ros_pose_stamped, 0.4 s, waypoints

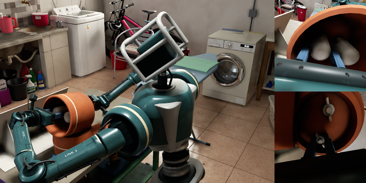R 465 49 220, -1 97 24, -46 -21 86, 22. L 466 148 246, 0 -97 -24, -100 0 -1, 48. Base. Camera -447 901 865, 50 -76 -41, -84 -55 0
right_pose: {position: {x: 0.4646, y: 0.0491, z: 0.2205}, orientation: {x: -0.148, y: 0.599, z: 0.765, w: 0.184}}
right_gripper: {position: 0.0217}
left_pose: {position: {x: 0.4664, y: 0.1477, z: 0.2463}, orientation: {x: 0.555, y: -0.561, z: 0.436, w: 0.434}}
left_gripper: {position: 0.0483}
base: {forward: 0.0000, left: 0.0000, turn_left: 0.000}

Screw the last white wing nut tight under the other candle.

right_pose: {position: {x: 0.4651, y: 0.0489, z: 0.2211}, orientation: {x: -0.065, y: 0.615, z: 0.782, w: 0.078}}
right_gripper: {position: 0.0117}
left_pose: {position: {x: 0.4664, y: 0.1478, z: 0.2463}, orientation: {x: 0.555, y: -0.561, z: 0.436, w: 0.433}}
left_gripper: {position: 0.0453}
